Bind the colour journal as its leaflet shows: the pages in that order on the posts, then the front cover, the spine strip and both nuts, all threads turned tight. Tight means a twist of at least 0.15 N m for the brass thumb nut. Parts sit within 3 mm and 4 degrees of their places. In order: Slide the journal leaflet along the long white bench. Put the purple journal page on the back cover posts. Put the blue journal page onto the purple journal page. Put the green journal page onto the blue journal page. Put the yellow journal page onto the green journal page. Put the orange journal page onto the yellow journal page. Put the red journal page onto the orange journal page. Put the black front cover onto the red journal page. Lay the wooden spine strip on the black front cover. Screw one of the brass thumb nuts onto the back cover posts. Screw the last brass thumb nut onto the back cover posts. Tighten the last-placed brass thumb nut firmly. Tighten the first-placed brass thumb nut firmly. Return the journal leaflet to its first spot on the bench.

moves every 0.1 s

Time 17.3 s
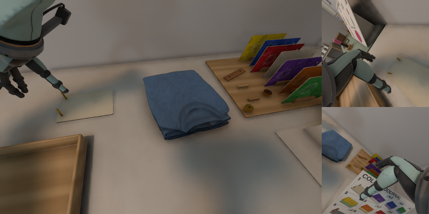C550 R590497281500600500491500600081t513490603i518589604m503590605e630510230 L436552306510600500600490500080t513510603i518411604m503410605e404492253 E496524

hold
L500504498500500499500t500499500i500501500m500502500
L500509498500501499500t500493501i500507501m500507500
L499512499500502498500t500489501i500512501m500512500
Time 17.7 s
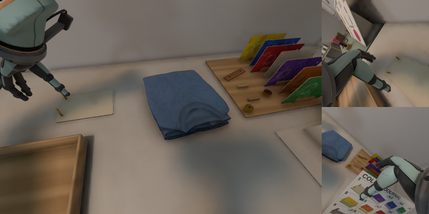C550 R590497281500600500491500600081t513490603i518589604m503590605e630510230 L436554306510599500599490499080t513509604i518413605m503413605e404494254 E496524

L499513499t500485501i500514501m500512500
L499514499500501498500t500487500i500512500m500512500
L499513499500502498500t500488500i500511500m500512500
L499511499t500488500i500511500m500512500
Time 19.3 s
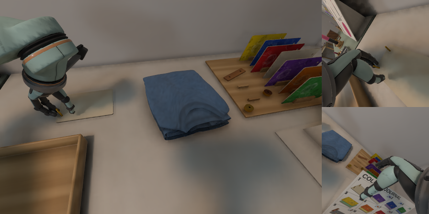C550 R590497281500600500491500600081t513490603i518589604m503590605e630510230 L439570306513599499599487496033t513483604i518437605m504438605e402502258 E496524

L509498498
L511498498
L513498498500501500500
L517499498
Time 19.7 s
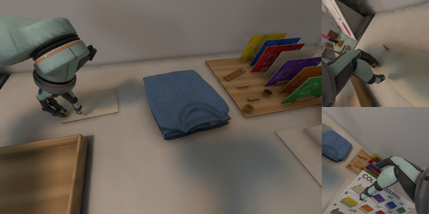C550 R590497281500600500491500600081t513490603i518589604m503590605e630510230 L445570305513599499599487495033t513483604i518437605m504438605e405501260 E496524

L521499497500501499500
L522498497500501499500
L522498497500501500500
L523498497501502500500
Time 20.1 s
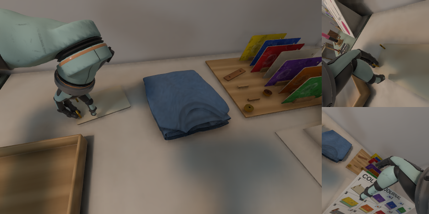C550 R590497281500600500491500600081t513490603i518589604m503590605e630510230 L455570305513599499599487494033t513483604i518437605m504438605e412501265 E496524

L523498497
L523498497500501499500
L522499497
L522499497500501500500
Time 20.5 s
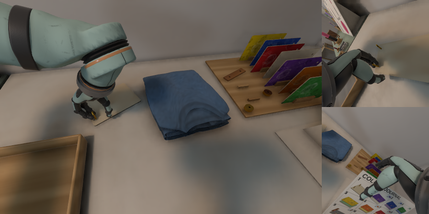C550 R590497281500600500491500600081t513490603i518589604m503590605e630510230 L465570304514599499599486492033t513483604i518437605m504438605e419501268 E496524

L522498497500502500500
L523498497
L523498497500501499500
L522498497
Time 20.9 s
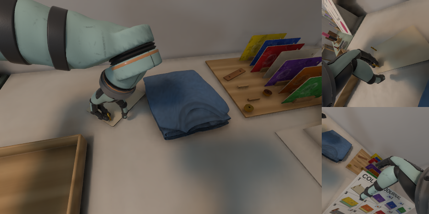C550 R590497281500600500491500600081t513490603i518589604m503590605e630510230 L475570303514599498599486491033t513483604i518437605m504438605e428501271 E496524

L522498497501501500500
L519498497501502500500
L515498498
L507496499
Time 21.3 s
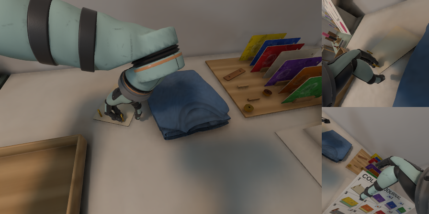C550 R590497281500600500491500600081t513490603i518589604m503590605e630510230 L483569303513599499598487489033t513483604i518437605m504438605e435502273 E496524

L499492499
L495482499
L495473499
L497473499
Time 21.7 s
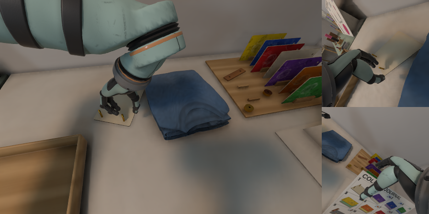C550 R590497281500600500491500600081t513490603i518589604m503590605e630510230 L482563303514599499598486489033t513483604i518437605m504438605e434497271 E496524

L499478499
L500487499
hold
hold
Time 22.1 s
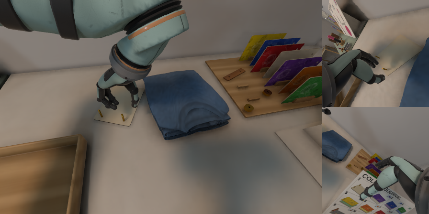C550 R590497281500600500491500600081t513490603i518589604m503590605e630510230 L482557303514599499598486489033t513483604i518437605m504438605e434494269 E496524

hold
L496499499500501500500t500504500i500497500m500496500
L494501500501502500500t500509500i500491500m500491500e495505502
L493502500502502500500t500515500i500486500m500486500e494507503
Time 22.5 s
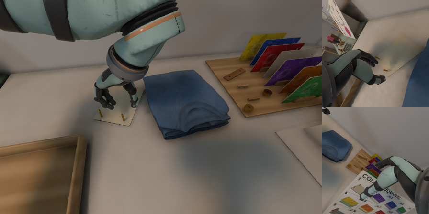C550 R590497281500600500491500600081t513490603i518589604m503590605e630509230 L480557303514599499598486487043t513488604i518432605m504432605e433494269 E496524

L492502500502501500500t500518500i500483500m500483500
L492501500502502500500t500515500m500484500
L491502499502502501500t500511500i500493500m500490500
L491502500502502501500i500495500
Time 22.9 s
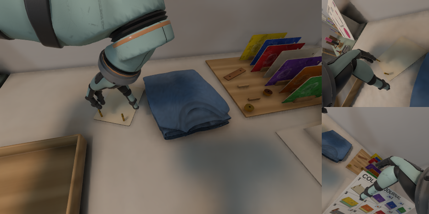C550 R590497281500600500491500600081t513490603i518589604m503590605e630509230 L477559303513599502598488484077t513506604i518417605m503415605e430495268 E496524

L492502500502502500500t500502500
L492502500502502500500
L491502500502502500500
L491502500502502500500
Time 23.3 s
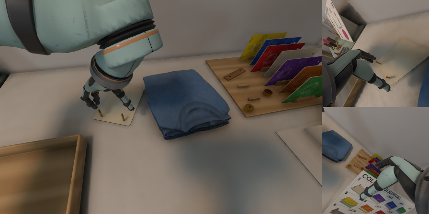C550 R590497281500600500491500600081t513490603i518589604m503590605e630509230 L474560304513599504597488480080t513507604i518414605m503415605e426495268 E496524

L492502499501502501500
L493502500501501501500
L495502500502501500500
L496503499
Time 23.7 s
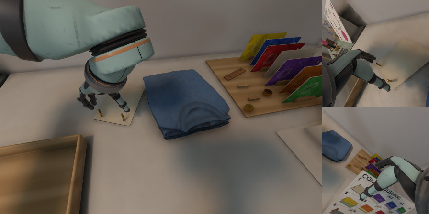C550 R590497281500600500491500600081t513490603i518589604m503590605e630509230 L471562304512599506597489478080t513507604i518414605m503415605e424496267 E496524

L498504499
L499506499
L499508499
L499511499
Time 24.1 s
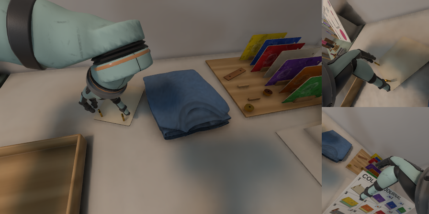C550 R590497281500600500491500600081t513490603i518589604m503590605e630509230 L471566304512599506597489478080t513507604i518414605m503415605e424498268 E496524

L499512499
L499509499
L499506499
hold
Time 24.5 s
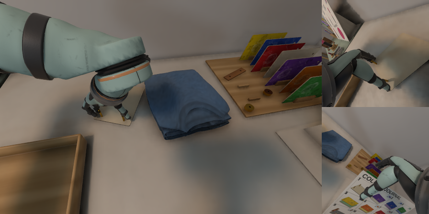C550 R590497281500600500491500600081t513490603i518589604m503590605e630509230 L471570304512599506597489478080t513507604i518414605m503415605e424500270 E496524

L500500499
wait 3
Lt500495500i500504500m500505500
hold
Lt500495500i500504500m500505500
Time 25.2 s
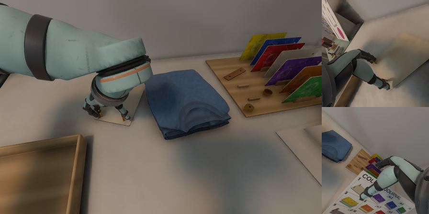C550 R590497281500600500491500600081t513490603i518589604m503590605e630509230 L471570304512599506597489478072t513503605i518418606m503418605e424501270 E496524

Lt500496500i500504500m500505500
Lt500496500i500504500
Lt500499500i500499500m500501500
Lt500495500i500502500m500502500
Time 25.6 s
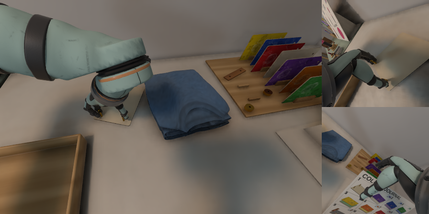C550 R590497281500600500491500600081t513490603i518589604m503590605e630509230 L471570304512599506597489478065t513499605i518421606m503422605e424501270 E496524

Lt500491500i500505500m500503500
Lt500488500i500508500m500504500
hold
Li499505500m500505500
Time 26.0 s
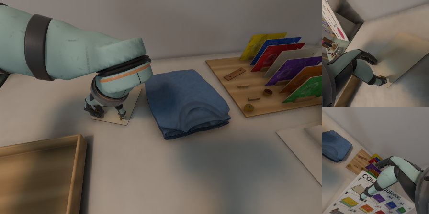C550 R590497281500600500491500600081t513490603i518589604m503590605e630509230 L471570304512599506597489478051t513490605i518427606m503425605e424501270 E496524

Li499504500m500505500
Lt500498500m500505500
Lt500505500i500497500m500497500
Li500498500m500499500
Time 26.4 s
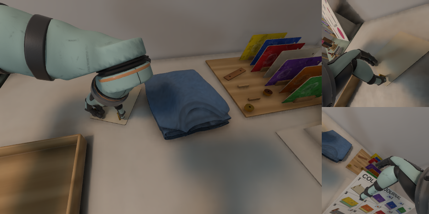C550 R590497281500600500491500600081t513490603i518589604m503590605e630509230 L471570304512599506597489478046t513489605i517429606m503429605e424501270 E496524

L499499498500499500500t500509500i500494500m500494500
L500498497500498500500t500507500
L500498498500498500500
hold
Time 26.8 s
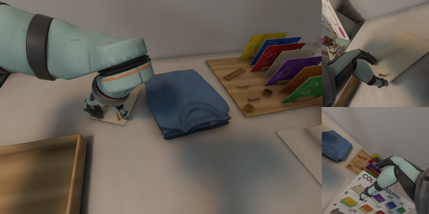C550 R590497281500600500491500600081t513490603i518589604m503590605e630509230 L471570304512599507597490480061t513497605i517424606m503424605e424501270 E496524

hold
L500495499
L502491498
L502486498500501500500
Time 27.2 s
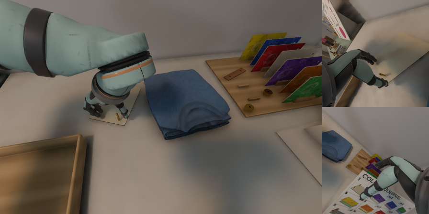C550 R590497281500600500491500600081t513490603i518589604m503590605e630509230 L472568303512599506597490480062t513498605i517424606m503424605e425500270 E496524

L500482499
L496483499500506500500
L493486499499513501500
L490491499498519502500
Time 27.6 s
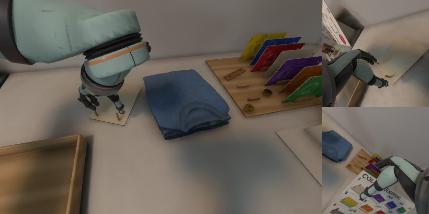C550 R590497281500600500491500600081t513490603i518589604m503590605e630509230 L470561303512599504594490467062t513498605i517424606m503424605e423495266 E496524

L488495499498525502500
L486498499497527502500
L486499499497527503500
L488502499498524502500
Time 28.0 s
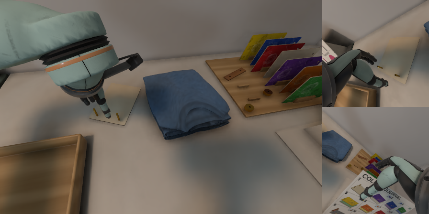C550 R590497281500600500491500600081t513490603i518589604m503590605e630509230 L465561303507600496574491433062t513498605i517424606m503424605e414494261 E496524

L491506499499518501500
L495511499499511501500
L498515499
L500514497500501500500
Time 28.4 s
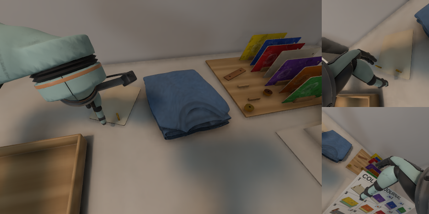C550 R590497281500600500491500600081t513490603i518589604m503590605e630510230 L463567303505600493564491423062t513498605i517424606m503424605e409497261 E496524

L502510494
L504505492
L505501490
L506499488
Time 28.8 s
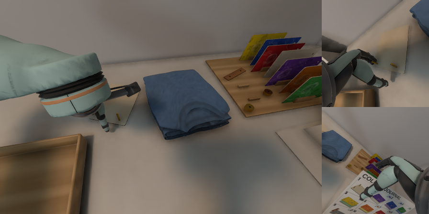C550 R590497281500600500491500600081t513490603i518589604m503590605e630510230 L465570299506600494564492423062t513498605i517423606m503424605e411498262 E496524

L508498486
L510498483
L511498482
L511498481
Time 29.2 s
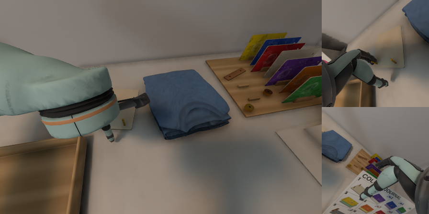C550 R590497281500600500491500600081t513490603i518589604m503590605e630509230 L470569293506600494564492423062t513498605i517423606m503424605e414497263 E496524

L511498481
L511499481
L512499481
L510498483
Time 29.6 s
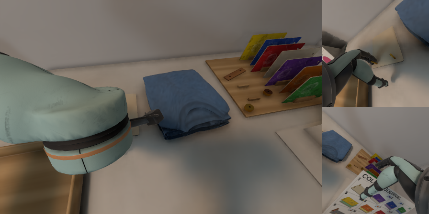C550 R590497281500600500491500600081t513490603i518589604m503590605e630509230 L475569286506600494564492423062t513498605i517423606m503423605e419495265 E496524

L507498487
L503495493
L499490498
L498480501
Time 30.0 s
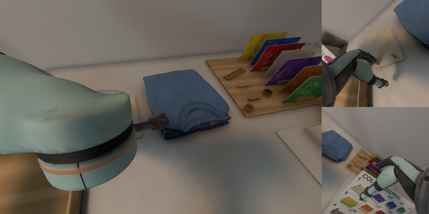C550 R590497281500600500491500600081t513490603i518589604m503590605e630509230 L477566282506600493564491423062t513498605i517423606m503423605e420494265 E496524

L498469501
L498468500
L499474499
L500484500
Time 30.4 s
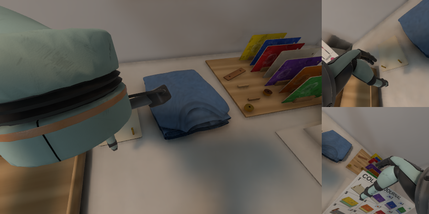C550 R590497281500600500491500600081t513490603i518589604m503590605e630510230 L476555283506600493564491423062t513498605i517423606m503423605e418488259 E496524

hold
L499498499
hold
hold
E488497
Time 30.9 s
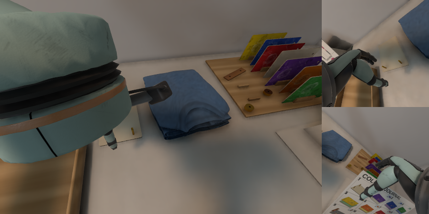C550 R590497281500600500491500600081t513490603i518589604m503590605e630509230 L476554283506600493564491423062t513498605i517423606m503423605e418487258 E496524

E461491
E428482
E401476
E390473
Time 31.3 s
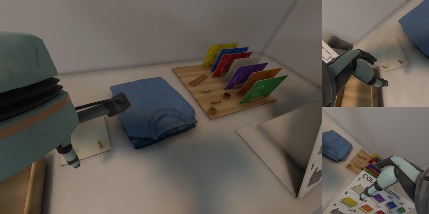C546 R579498294500600500475500597081t513490603i518589604m503590605e627511250 L466555277507600494576491435062t513498605i517423606m503423605e413489243 E485521

E400476
E429483
hold
hold
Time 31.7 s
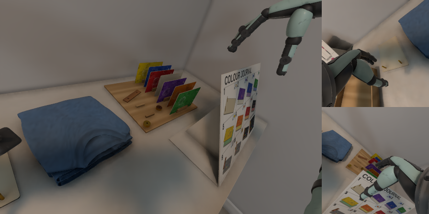C534 R547502316500600500440500580081t513490603i518589604m503590605e607515293 L449559257508600497595491469062t513498605i517423606m503423605e412493206 E461515

hold
hold
hold
hold
R501499497501500500500
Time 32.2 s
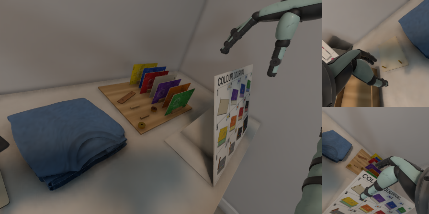C534 R545502316500600500439500579081t513490603i518589604m503590605e606515295 L448560256508600498595491470062t513498605i517423606m503423605e412493204 E460515

R507505495508499503500t500506501i500494501m500494500
R513512493516497506500t500511501i500489501m500488500
R517517493521495508500t500511501i500488501m500488500
R517518494524493508500t500512500i500489500m500488500
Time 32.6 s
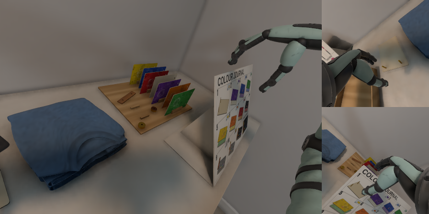C534 R550507315491597521436478574068t513499605i518579606m503580605e611529297 L448560256508600498595491470062t513498605i517423606m503423605e412493204 E460515

R512515500523490506500t500511500i500489500m500488500e505554506
R504510507521488502500t500512500i500489500m500488500e494545509
R492501515516484495500t500513500i500489500m500488500 L499499499
R482492521511481489500t500511500i500489500m500489500
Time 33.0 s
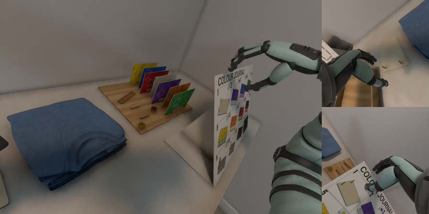C534 R551512320481586547426456550042t513512605i518566606m503566605e609547301 L448559256508600498595491470062t513498605i517423606m503423605e412493204 E460515

R475489522505482483500t500503500i500497500m500499500
R471487520500485479500t501514497i500490498m500495499
R472491513497490476500t500502500i500498500m500498500
R475497504497494474500t500506499i500494499m500496499
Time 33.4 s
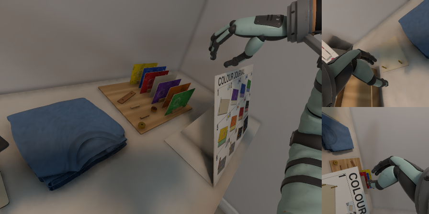C534 R538508328501589545405487529023t513522604i518557605m503559605e606530301 L448560256508600497595491470062t513498605i517423606m503423605e412493204 E460515

R480506494497500474500t501515496i500489497m500492498
R486514486497505475500t500498500i500501500m500499500
R491522477497510476500t500495501m500501501
R496528471498513476500i500508502
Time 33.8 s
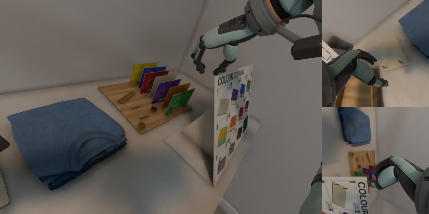C534 R534516322539583540411524538021t512524604i518556605m503557605e604507292 L448560256508600497595491470062t513498605i517423606m503423605e413493204 E460515

R500532467498515477500e484460476
R504534467499517480500
R509531472499514484500
R512527481499510488500
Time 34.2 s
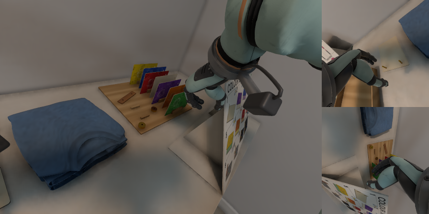C534 R537529310567569528430546554026t513520604i518558605m503558605e598492282 L448560256508600498595491470062t513498605i517423606m503423605e413493204 E460515

R512519491499506494500
R510511498
R506504500
R503500499
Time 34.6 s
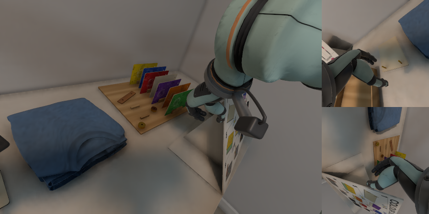C534 R541535308572565524435550558026t513520604i518558605m503558605e598492281 L448560256508600497595491470062t513498605i517423606m503423605e412493204 E460515

hold
hold
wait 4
R501497498
R501496497
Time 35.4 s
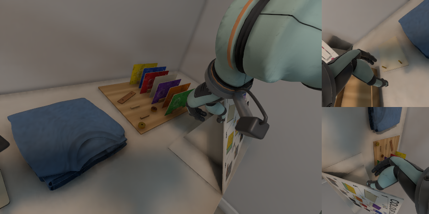C534 R541535308572565524435550558026t513520604i518558605m503558605e599493281 L448560256508600498595491470062t513498605i517423606m503423605e413493204 E460515

hold
hold
hold
R504495497500499499500
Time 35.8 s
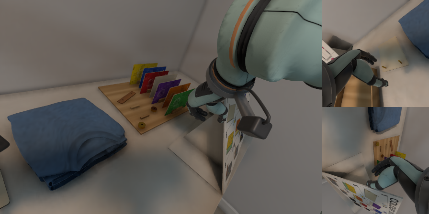C534 R542534308572565524435550557026t513520604i518558605m503558605e599493281 L448560256508600498595491470062t513498605i517423606m503423605e413493204 E460515

R507491495500497499500
R510490494500496500500
R511492495500497500500
R512498499500498500500e509514508
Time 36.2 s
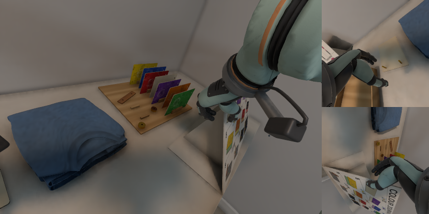C534 R546532307571565528432550554026t513520604i518558605m503558605e603496281 L448560256508600498595491470062t513498605i517423606m503423605e412493204 E460515

R513504502
R514509503
R514510503e511516504
R512509503e509510499
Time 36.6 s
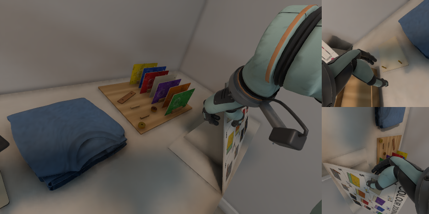C534 R551535308570565528432550554026t513520604i518558605m503558605e608504284 L448560256508600498595491470062t513498605i517423606m503423605e412493204 E460515

R510506501e507506498
hold
R502500499
hold
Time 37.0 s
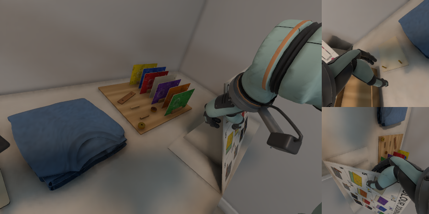C534 R553538309570565528432550554026t513520604i518558605m503558605e610506283 L448560256508600498595491470062t513498605i517423606m503423605e412493204 E460515

hold
Rt500503500i500497500m500497500
Rt500505500i500495500m500495500
Ri500495500m500495500
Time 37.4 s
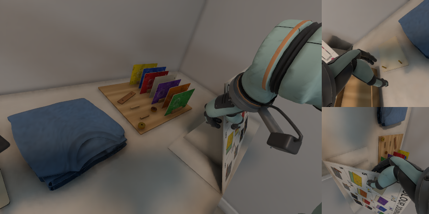C534 R553538309571565528432550554022t513522604i518556605m503556605e610506283 L448560256508600498595491470062t513498605i517423606m503423605e412493204 E460515

Rt500504500i500495500m500495500
Rt500504500i500495500m500495500
Rt500504500i500495500m500495500
Rt500504500i500494500m500494500
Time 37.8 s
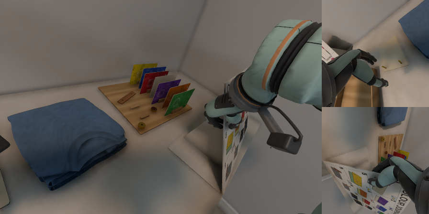C534 R553538309571565528432550554010t513527604i518550606m503550606e610506283 L448560256508600498595491470062t513498605i517423606m503423605e412493204 E460515

Rt500504500i500494500m500494500
Rt500504500i500494500m500494500
Rt499504500i500494500m500495500
hold
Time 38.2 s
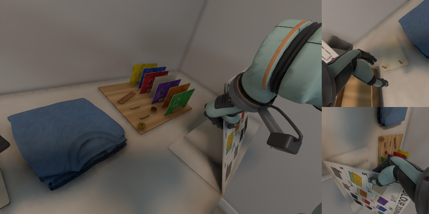C534 R553538309571565528432550554001t513530605i518544606m503544606e610506283 L448560256508600498595491470062t513498605i517423606m503423605e412493204 E460515

Rt500504498i500496498m500498498
R501498499t501510496i499494497m500497497
Rt502514494i499493496m500496497
Ri499494497m500497498
R501498499t501515495i499493497m501496499
